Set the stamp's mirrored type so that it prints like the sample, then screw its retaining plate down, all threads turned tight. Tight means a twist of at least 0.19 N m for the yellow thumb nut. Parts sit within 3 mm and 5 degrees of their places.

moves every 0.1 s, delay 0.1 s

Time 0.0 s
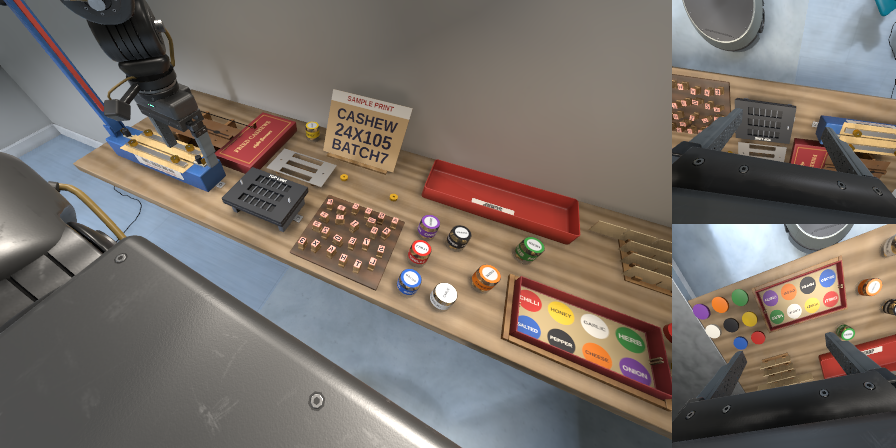C553 R654584290500600500414500551110e641504231 L430589362500600500414500551110e392494319

hold
R495500498 L502500495
R488500495 L505500489
R477499489 L510500479
R468499484 L514499469
R459499481 L516499465
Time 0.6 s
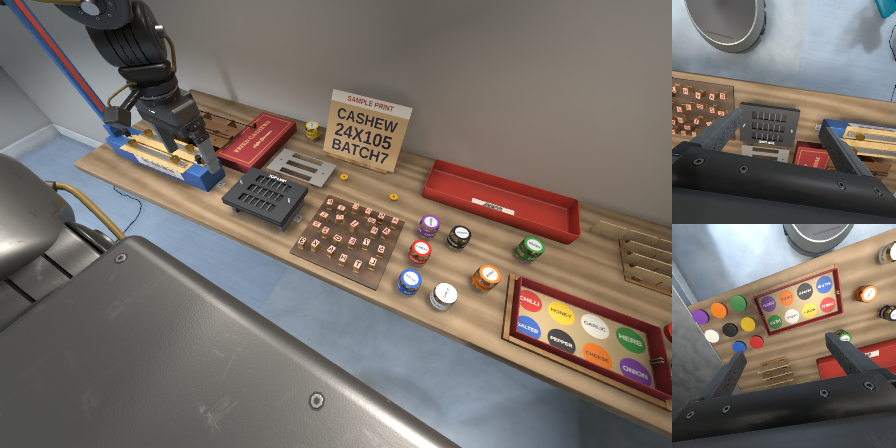C553 R646584286500600500414500551110e643503225 L434589354500600500414500551110e391494317

R452500478e502495483 L516499465
R453500479e500494486 L513500471
R458500482 L509500480
R468500486 L505501489
R478500490
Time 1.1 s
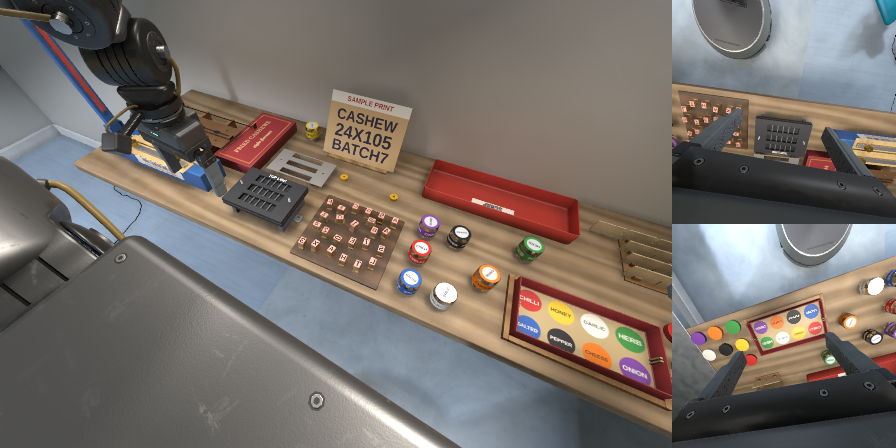C553 R624584277501600500414500551110e643501220 L440589342500600500414500551110e391491314

R488500495 L501500499
R495500498
hold
hold
hold
B500500502
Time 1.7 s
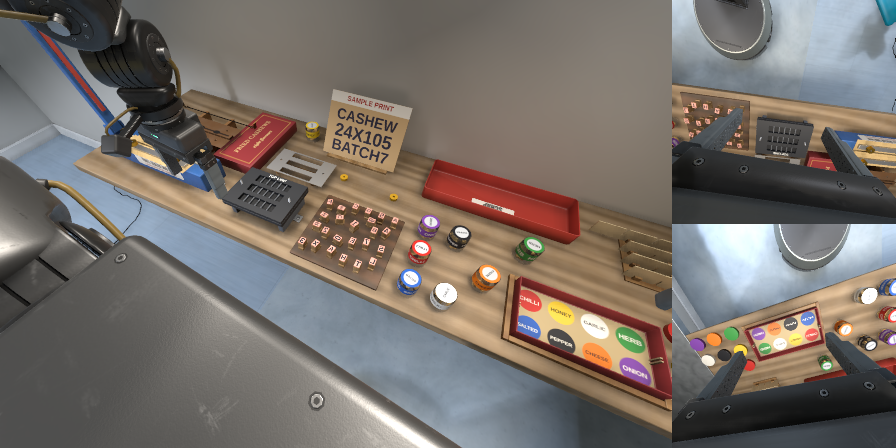C553 R621584275500600500414500551110e643501219 L440589341500600500414500551110e391492314

B500500507
B500500514
B500500521
R499500501 B500500527
L499500500 B500500534
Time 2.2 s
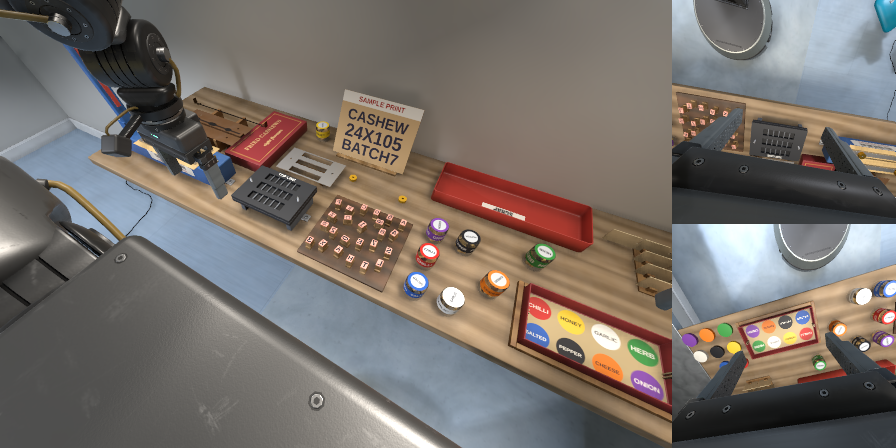C553 R621584275500600500414500551110e643501219 L440589341500600500414500551110e391492314

R499500501 B500500540
B500500546
L499500500 B500500551
B500500556
L499500499 B500500561
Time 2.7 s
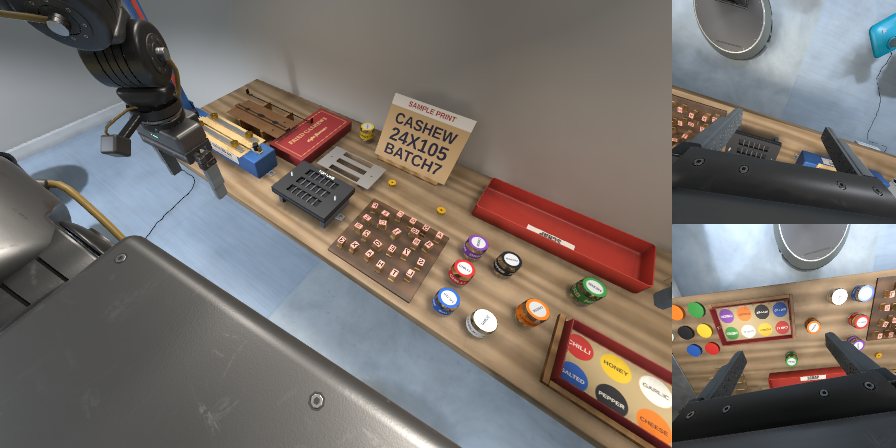C553 R621584276500600500414500551110e643501219 L440589341500600500414500551110e391492314

B500500566
B500500569
R499499500 L499500500 B500500573
B500500577
B500500578
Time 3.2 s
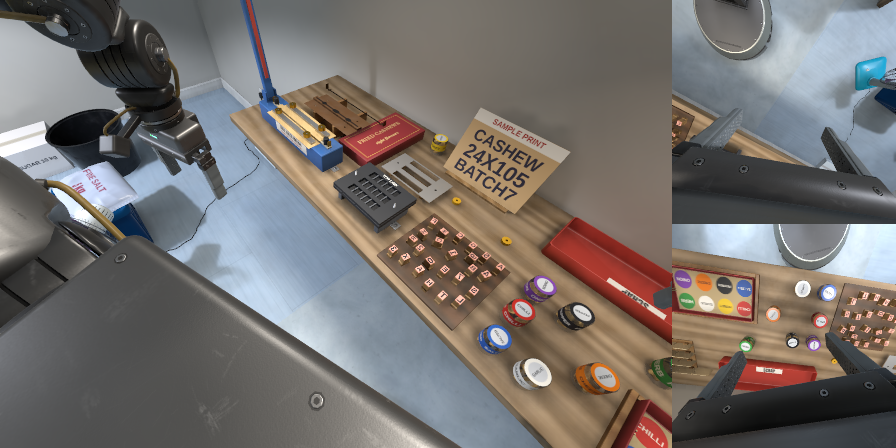C553 R621584276500600500414500551110e643501220 L439589341500600500414500551110e390492314

R500500500 B500500581
B500500582
B500500583
B500500583
B500500584
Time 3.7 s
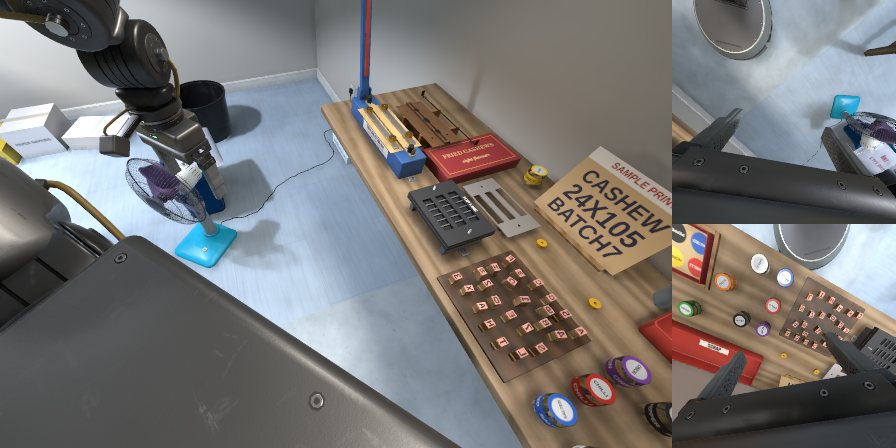C553 R621584276500600500414500551110e643501215 L439589341500600500414500551110e394492317

B500500583
B500500580
B500500579
B500500576
B500500574
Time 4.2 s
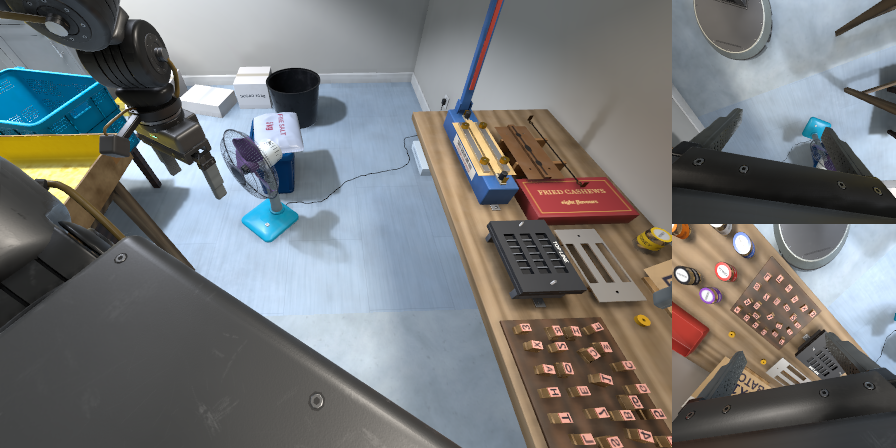C553 R621584276500600500414500551110e643501215 L439589341500600500414500551110e393492317

B500500570
B500500565
B500500560
B500500557
B500500551
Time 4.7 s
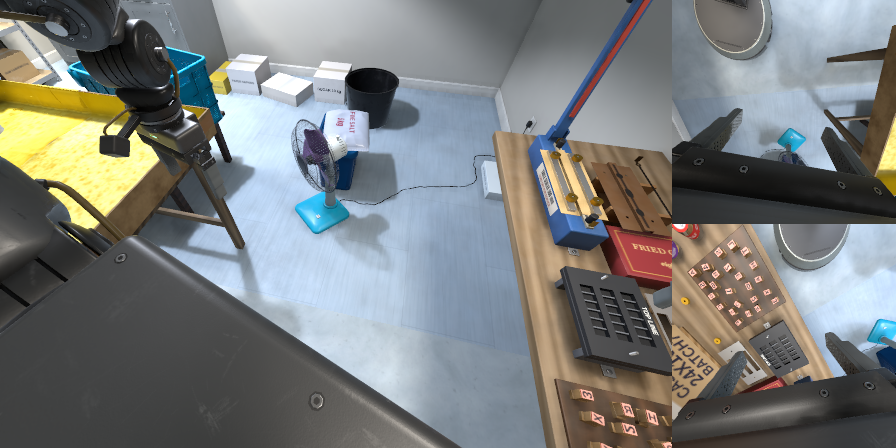C553 R621584276500600500414500551110e643501220 L439589341500600500414500551110e391492314

L501500500 B500500546
R500500499 B500500540
B500500534
R501500499 B500500527
B500500521
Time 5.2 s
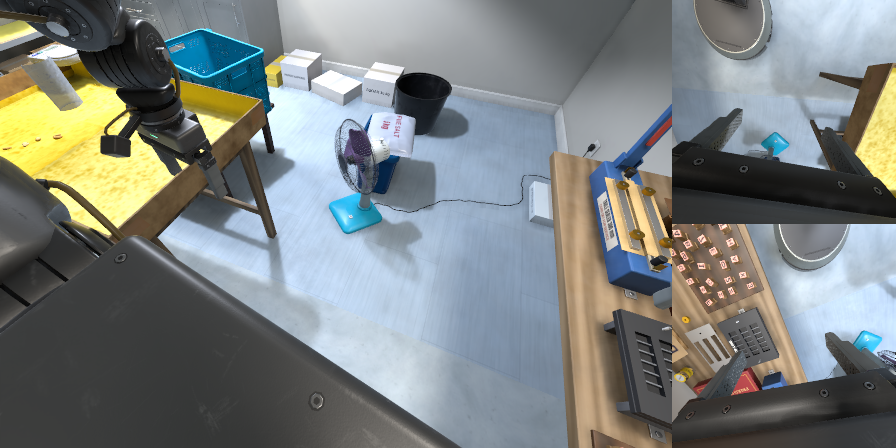C553 R621584275500600500414500551110e643501218 L440589341500600500414500551110e392492315

L501499500 B500500514
R501500499 B500500507
L501500500 B502500502
B508500500
B516500500
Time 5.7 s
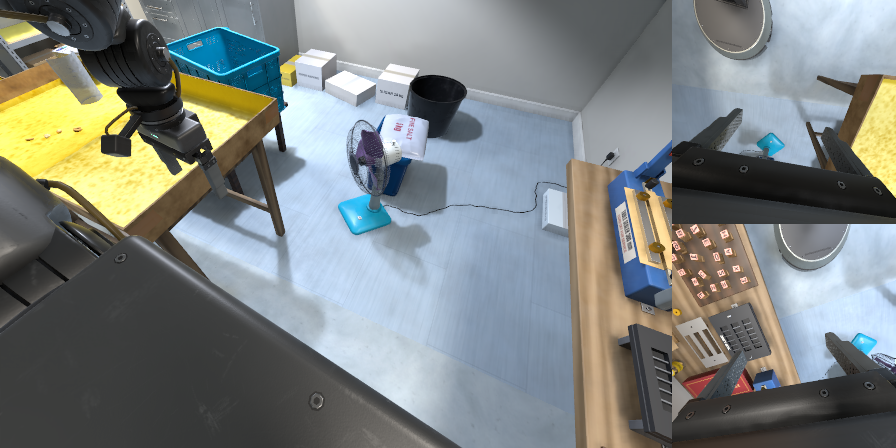C553 R621584275500600500414500551110e643501219 L440589342500600500414500551110e391492314

B525500500
B534500500
L502501503 B541500500
B548500500
B554500500
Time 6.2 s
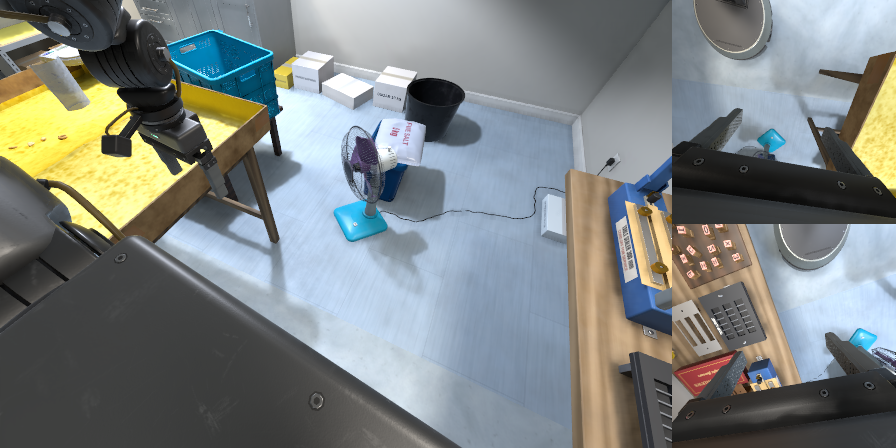C553 R621584275500600500414500551110e643501219 L440589342500600500414500551110e391492315

B559500500
B563500500
B566500501
B568500501
B570500501
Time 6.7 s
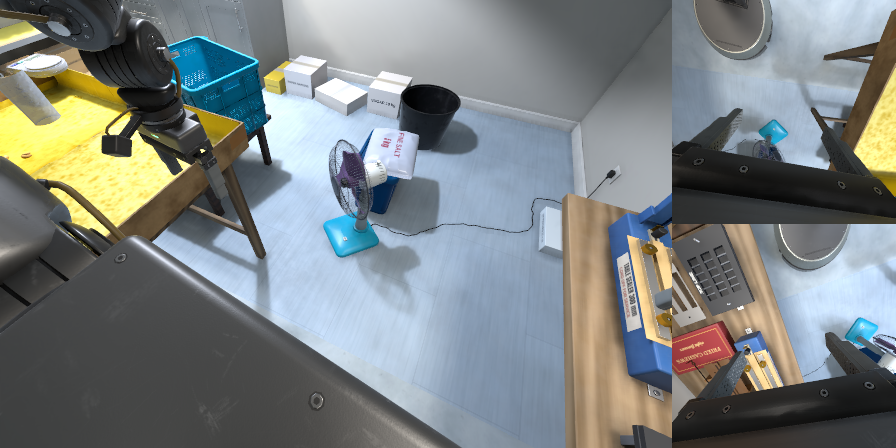C553 R621584275500600500414500551110e641501216 L440589341500600500414500551110e389492311

B568500501
B567500501
B564500500
B560500500
B556500501
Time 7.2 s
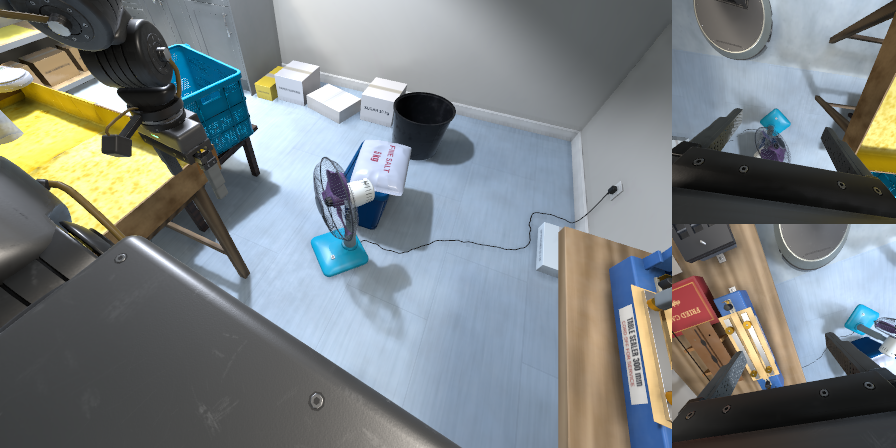C553 R621584275500600500414500551110e641501216 L440589341500600500414500551110e389491311

B550500501
B544500500
B536500500
B528500500
B520500500
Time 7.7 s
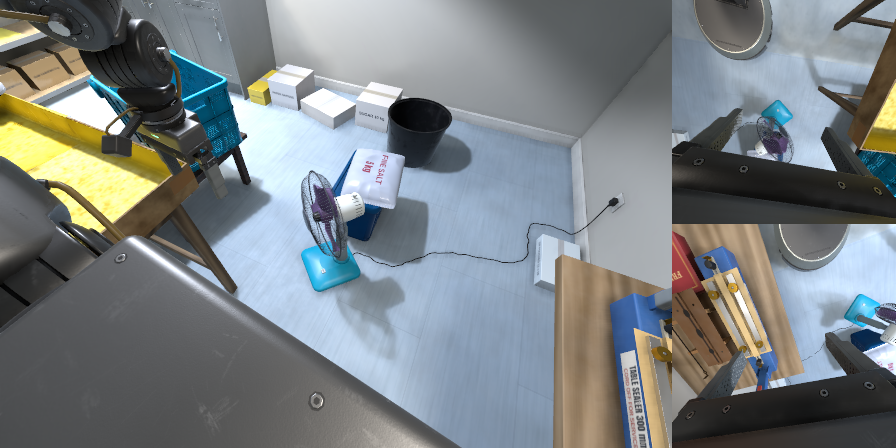C553 R621584275500600500414500551110e642501218 L440590341500600500414500551110e390491313

B511500500
B503500499
B500500495
B499500488
B500500480
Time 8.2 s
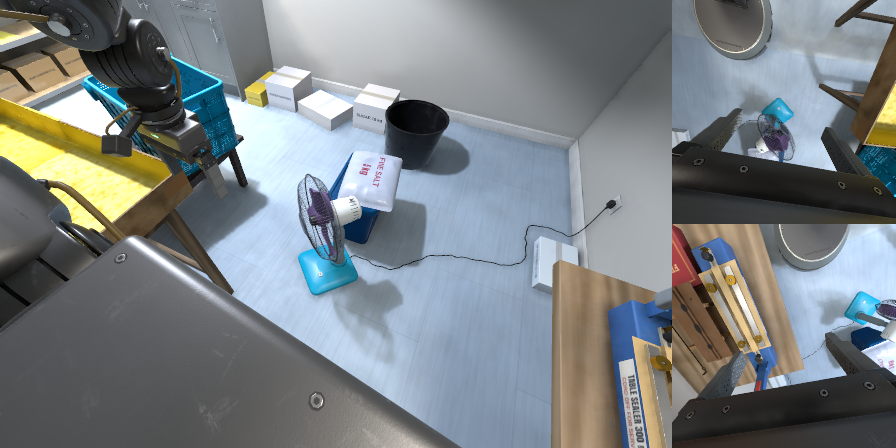C553 R621584275500600500414500551110e644501221 L440589342500600500414500551110e391492314

L502500501 B500500473
R502501500 B500500466
B500500460
L500499499 B500500454
B500500448
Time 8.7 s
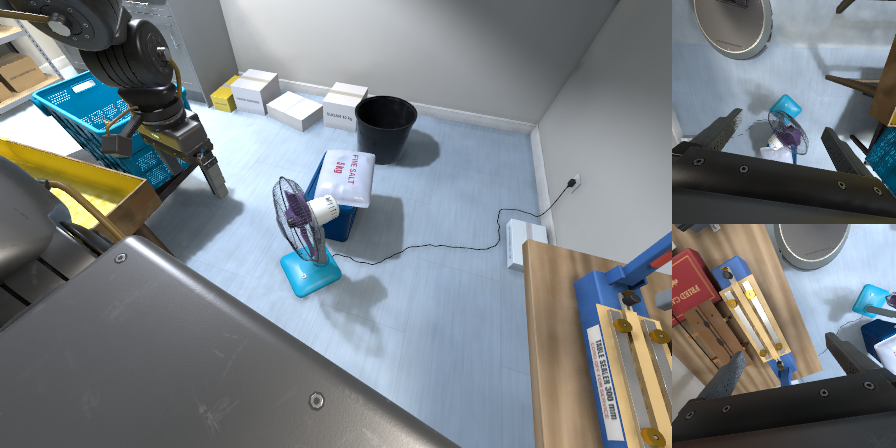C553 R621584275500600500414500551110e643501219 L440589342500600500414500551110e391491314

R500500499 L501500500 B500500443
B500500438
B500500433
B500500430
B500500426
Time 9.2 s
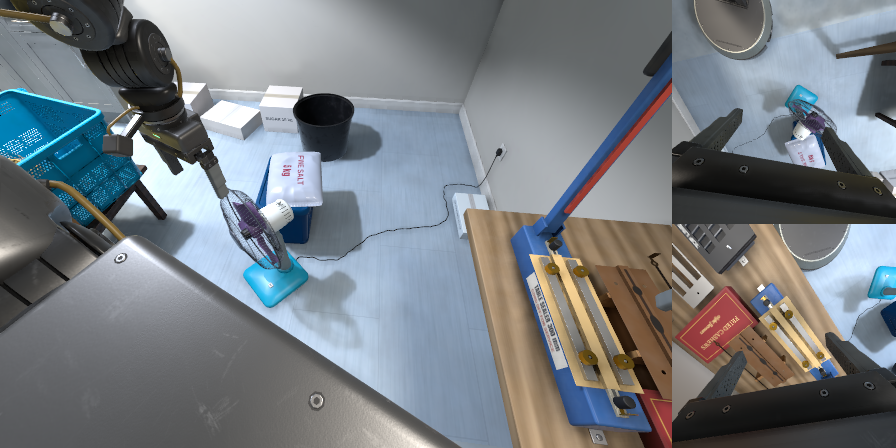C553 R621584275500600500414500551110e643501219 L440589342500600500414500551110e391491314

R500500499 B500500423
B500500421
B500500419
B500500417
B500500417
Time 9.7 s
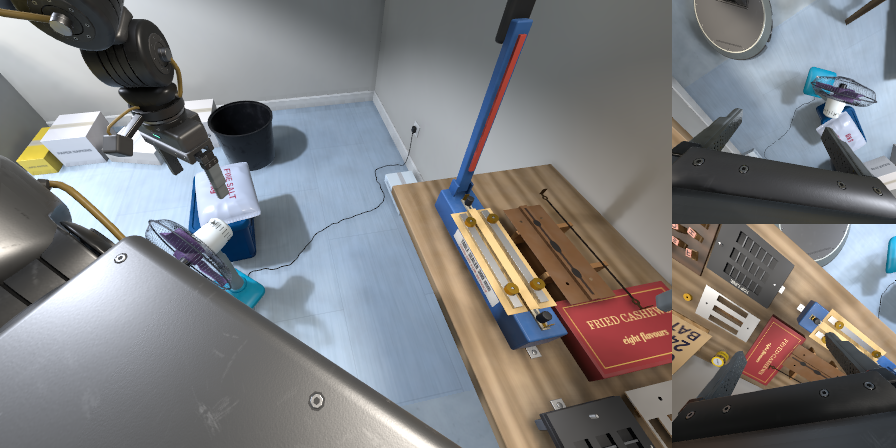C553 R621584275500600500414500551110e643501219 L440589342500600500414500551110e391491314

L501499500 B500500418
B500500418
L500500500 B500500419
B500500421
B500500424
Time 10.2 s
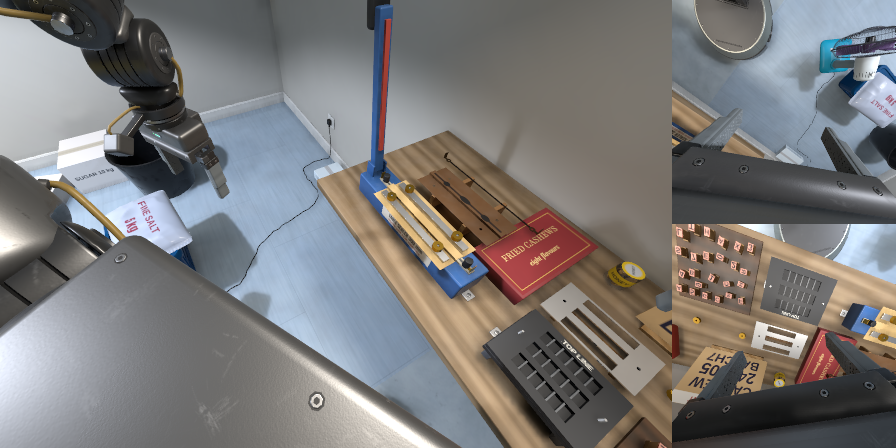C553 R621584275500600500414500551110e643501223 L440589342500600500414500551110e389491311

B500500427
B500500431
B500500435
L499500500 B500500441
B500500446
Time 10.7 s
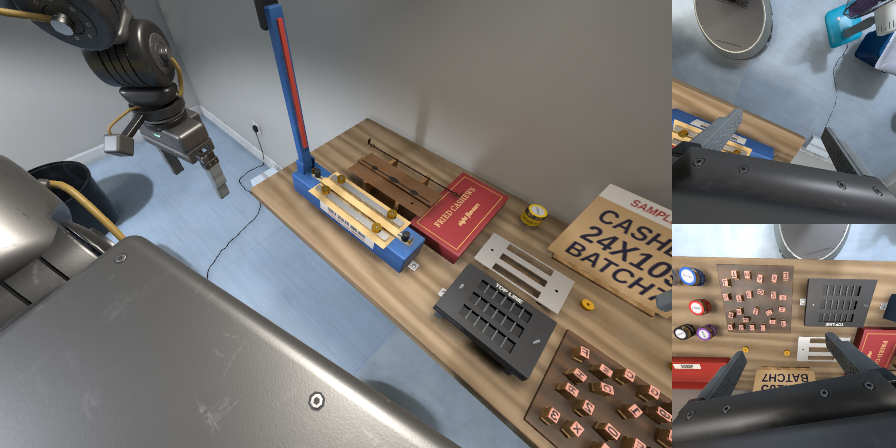C553 R621584275500600500414500551110e643501219 L440589342500600500414500551110e391491315

B500500451
L499500499 B500500457
B500500464
R499499501 B500500470
B500500477
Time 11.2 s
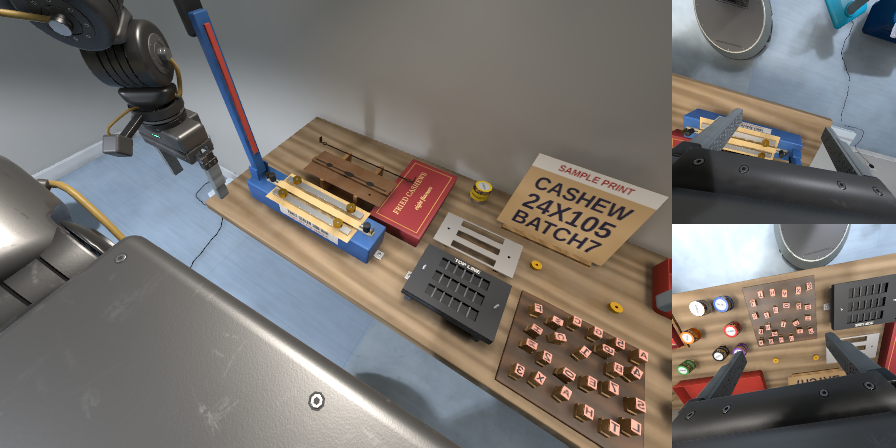C553 R621584275500600500414500551110e643501220 L440589342500600500414500551110e390491314

L499500500 B500500483
R499500501 L498500500 B500500491
hold
hold
R500500500 L500500500
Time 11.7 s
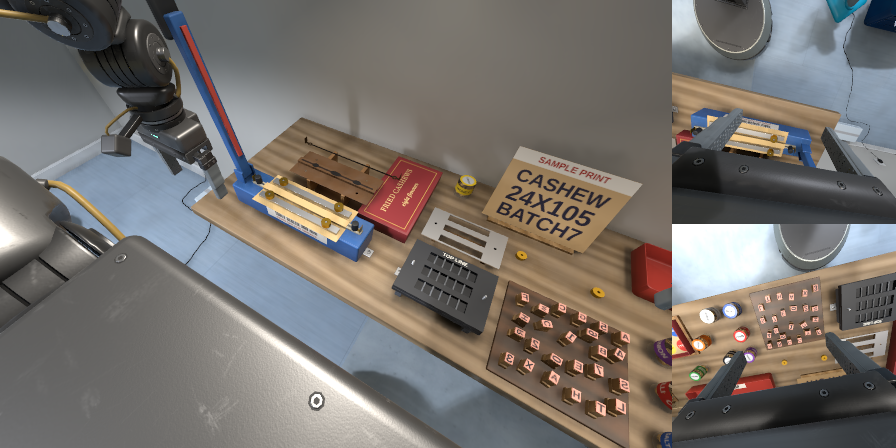C553 R621584275500600500414500551110e643501219 L440589341500600500414500551110e391492314

hold
hold
hold
L499500500
L498501500500500499500
L497502500500499498500
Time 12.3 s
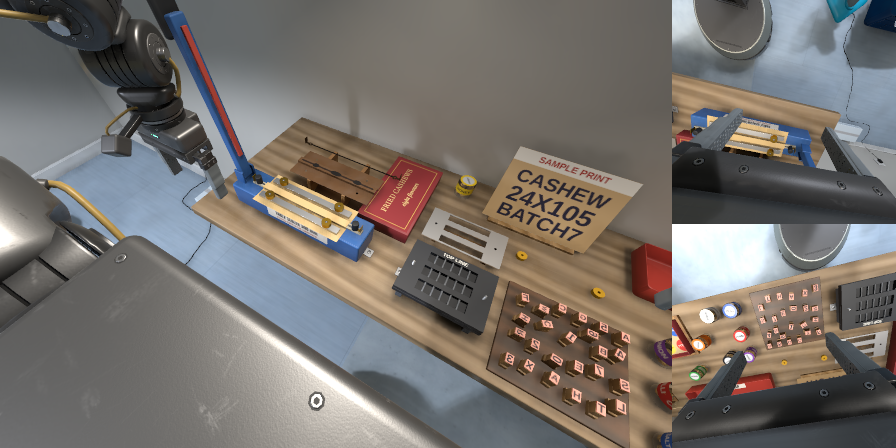C553 R621584275500600500414500551110e643501219 L440589341500600500414500551110e390492314

L496503500500499497500
L496504499499499496500
L496505499499499495500
L495507499499500494500
L496509498499500493500
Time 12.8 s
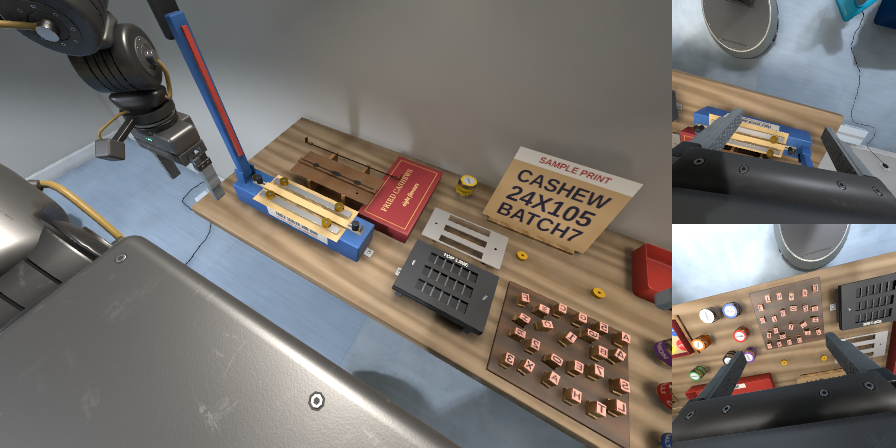C553 R621584275500600500414500551110e643501219 L437592341508600499414508550110e383499311

L498511497499500492500
L500513497499501491500
L503515497498503490500e480532495
L507516497498504490500e483537500
L511518497498505490500e485540503
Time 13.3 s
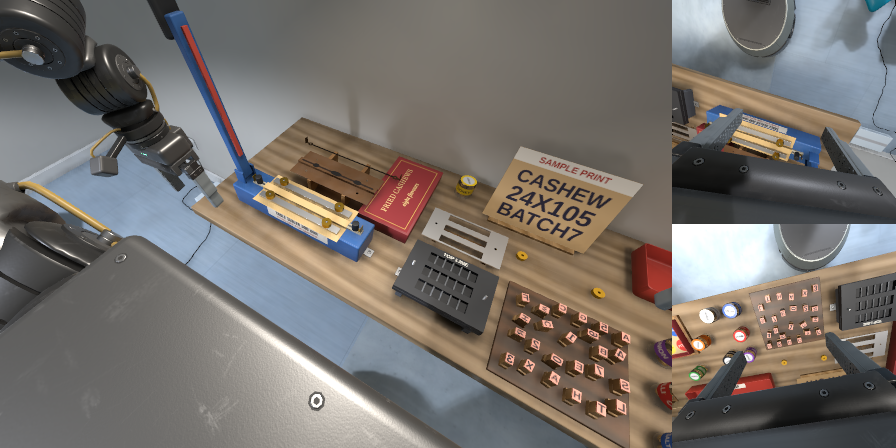C553 R621584275500600500414500551110e643501219 L438598340523597496417522552110e372515308

L516519496498506489500e488541505
R500500500 L521519496498508489500e491543509
L525518496498510489500e495543513
L529517495499513489500e501543517
L533516495500514489500e507541520
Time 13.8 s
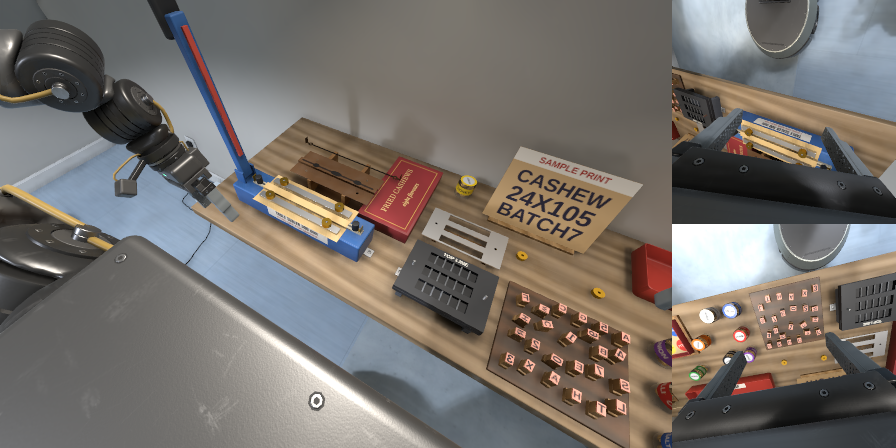C553 R621584275500600500414500551110e643501219 L448608338541590488432539561110e369537314

L536514495500516490500e512537525
L538511495501518491500
Re500501500 L538510494502519492500e522527531
L537507495504520494500e525520532
L535504497506521495500e529513534
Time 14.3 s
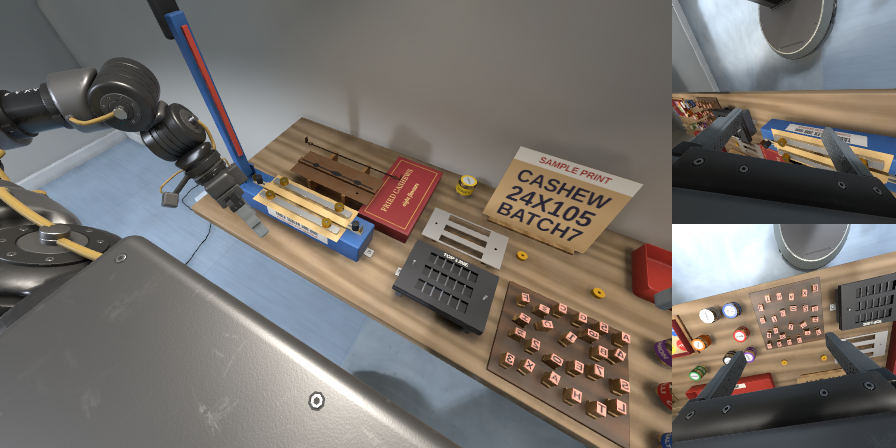C553 R621584275500600500414500551110e643501219 L467614335549583475461547579110e378552328

L531503498507522497500e532507534
L528502499508522499500e534498532
L524501501509521500500e534492531
L520499503510521501500e533485528
L515498506511521503500e533479525
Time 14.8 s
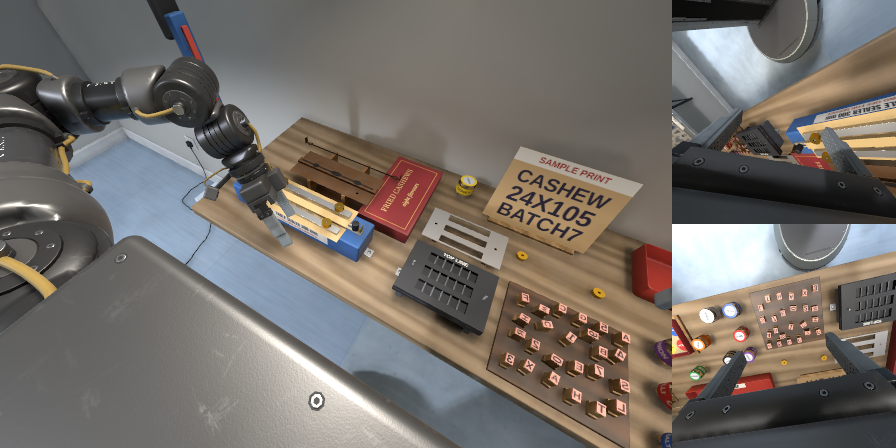C553 R621584275500600500414500551110e643501219 L482616335541586468497536593110e395551345

L511496508512520504500e532475521
L508495511512519505500e530473518
L505494513512517506500e530471514
L501493515512515506500e528470509
L498492515511514507500e524470507
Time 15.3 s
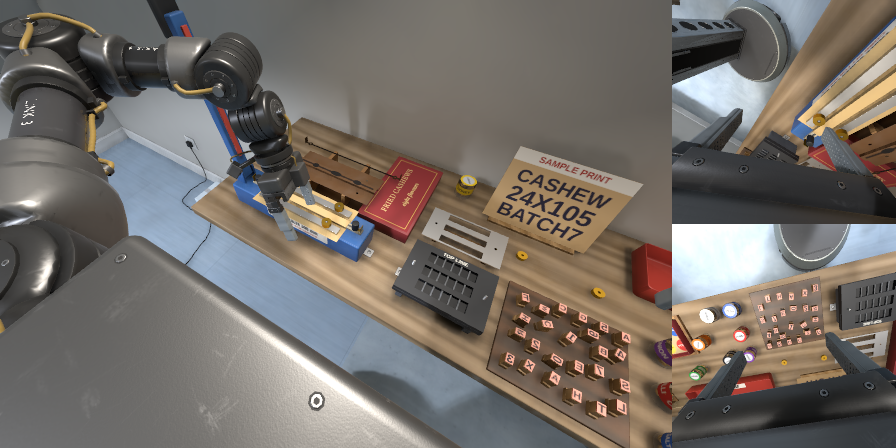C553 R621584275500600500414500551110e643501219 L486613341521595478530515594110e411537353

L497491516511513507500e522469504
L496490517510511507500e521468501
L495489516509509507500e517470499
L494488515509508506500e514475498
L494490513508507505500e511478497
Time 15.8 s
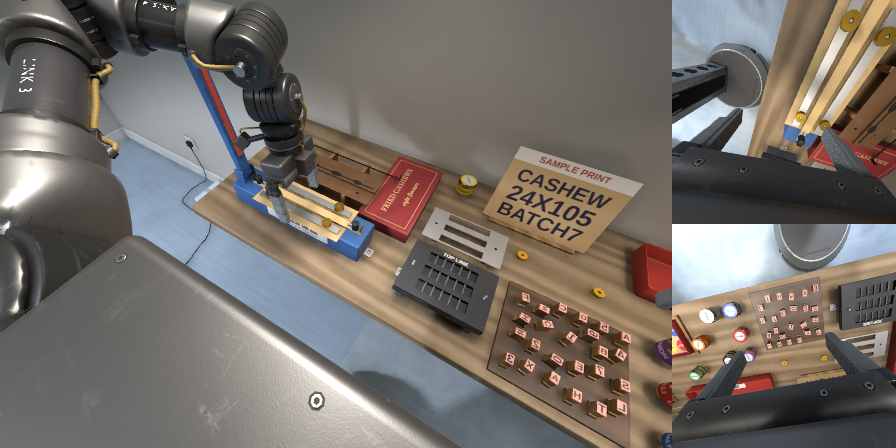C553 R621584275500600500414500551110e643501219 L484608349508599490546505589110e420522354

L494491511506505505500e510482497
L495493509505504504500e508487498
L497494507503503503500e506490498
L498496505502502502500e504492498
hold
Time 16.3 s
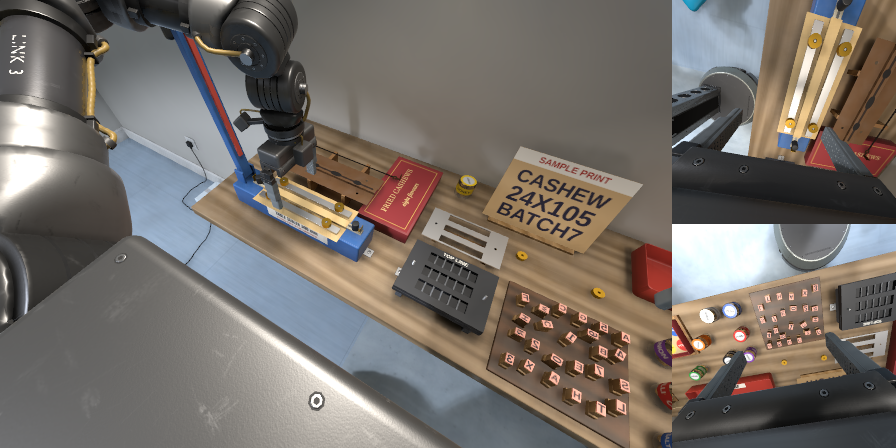C553 R621584275500600500414500551110e643501219 L482604354500600500553500585110e424515352

hold
hold
R500506501500492500500
R502514502500483500500
R503524503500473500500
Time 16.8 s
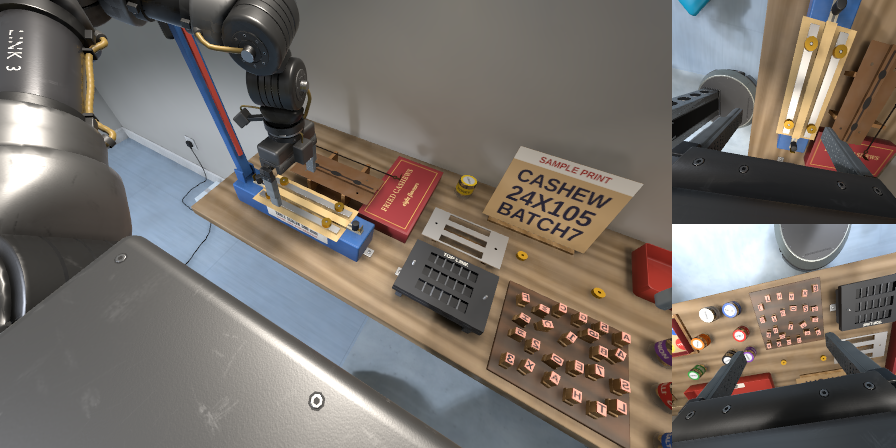C553 R621586276500600500409500541110e644502220 L482604354500600500553500585110e424514352

R504530504500465500500e505513510
R504538504500456500500e506516512
R505542505500450500500e507520514
R505543505500448500500e507524515
R505542505501449500500e508528512
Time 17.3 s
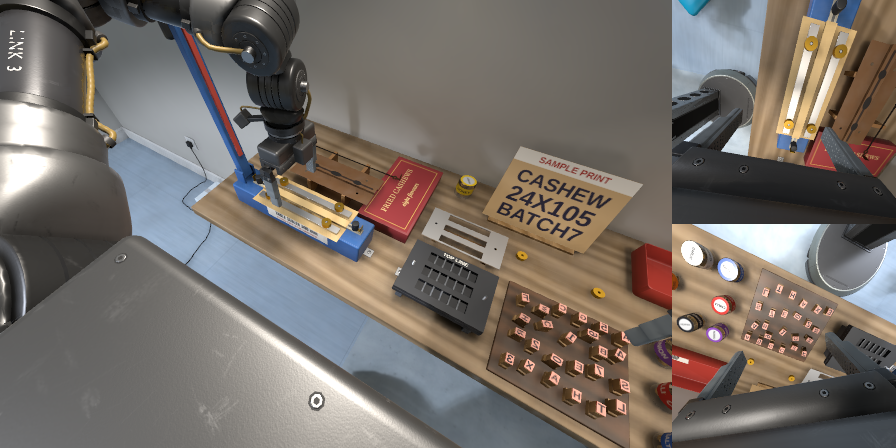C553 R623604278500600499404500473110e647512227 L482604354500600500553500585110e424515352

R505538504501454500500e508530510
R504532504500461500500e506525509
R502523503500472500500
R501515502500481500500
R501506501501490500500
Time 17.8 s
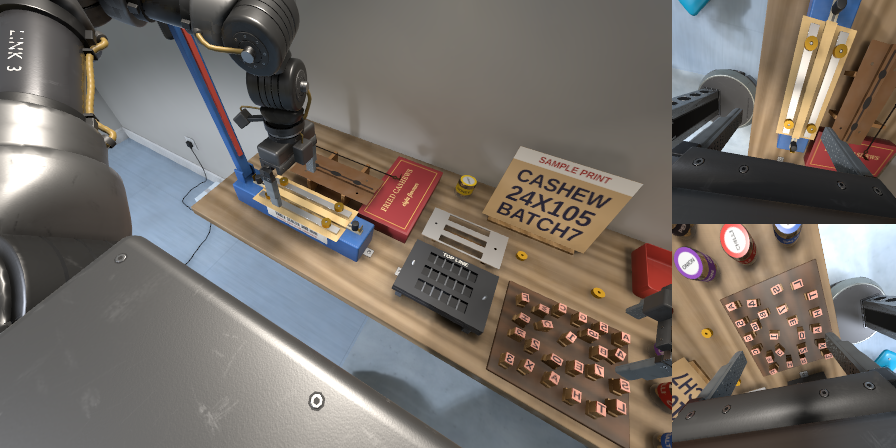C553 R625621280500600499445499417110e649523232 L482604354500600500553500585110e424514352

R500502500
hold
hold
hold
R498504506500501500460
